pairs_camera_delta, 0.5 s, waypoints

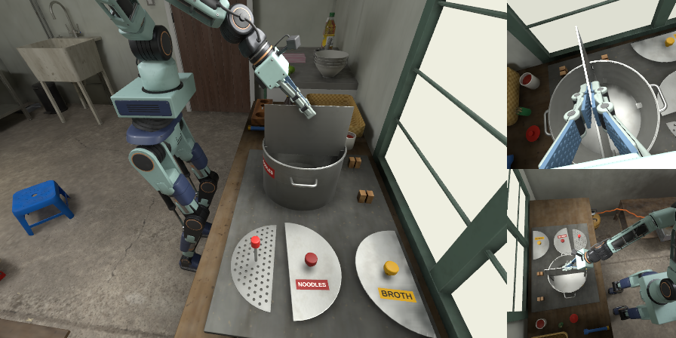R 152 -163 669, 68 62 38, -13 62 -77, 2. Base. Camera 587, -3 -78 -63

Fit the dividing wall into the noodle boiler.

position x=+1 y=+65 z=+55 rotation rx=-0.7 ry=+0.0 rz=-1.3 grip=-2 | base forward=+0 left=+0 turn_left=+0.0
